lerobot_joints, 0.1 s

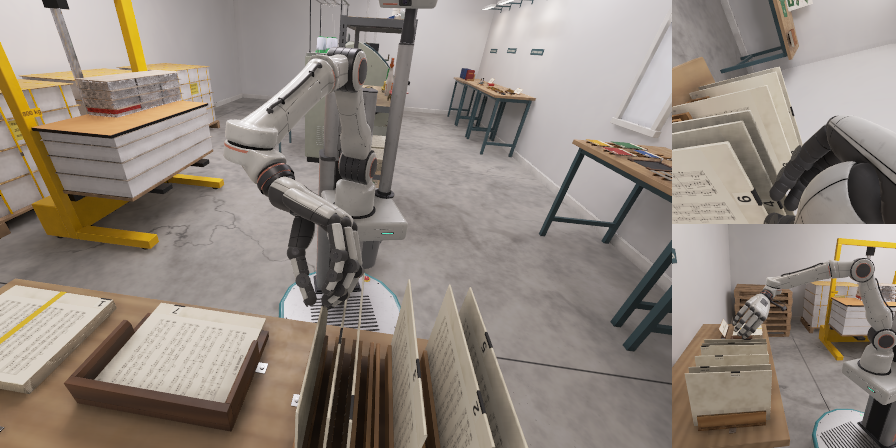R joints 33 22 87 -97 -75 56, 722 -197 259, 64 -8 -77, 27 96 12, 14, tips 21 49 176, 29 84 178, 5 84 179, -18 85 172, -39 88 155. Torso joints 453. Camera 1087 -243 616, -85 15 -51, 14 99 5
{"j1.pos": 33.0, "j2.pos": 22.0, "j3.pos": 87.3, "j4.pos": -96.6, "j5.pos": -74.8, "j6.pos": 55.6, "grip.pos": 10, "thumb_x.pos": 21.2, "thumb_y.pos": 48.9, "thumb_z.pos": 176.2, "index_x.pos": 29.4, "index_y.pos": 83.6, "index_z.pos": 177.5, "middle_x.pos": 5.2, "middle_y.pos": 84.5, "middle_z.pos": 178.5, "ring_x.pos": -17.8, "ring_y.pos": 84.8, "ring_z.pos": 172.5, "little_x.pos": -39.0, "little_y.pos": 87.7, "little_z.pos": 155.4, "t1.pos": 453.3}

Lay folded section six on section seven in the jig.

{"j1.pos": 32.6, "j2.pos": 26.2, "j3.pos": 84.3, "j4.pos": -96.4, "j5.pos": -73.7, "j6.pos": 54.2, "grip.pos": 10, "thumb_x.pos": 21.2, "thumb_y.pos": 49.1, "thumb_z.pos": 176.1, "index_x.pos": 29.4, "index_y.pos": 83.7, "index_z.pos": 177.5, "middle_x.pos": 5.2, "middle_y.pos": 84.0, "middle_z.pos": 178.9, "ring_x.pos": -17.8, "ring_y.pos": 84.3, "ring_z.pos": 172.4, "little_x.pos": -39.0, "little_y.pos": 87.8, "little_z.pos": 155.3, "t1.pos": 453.3}
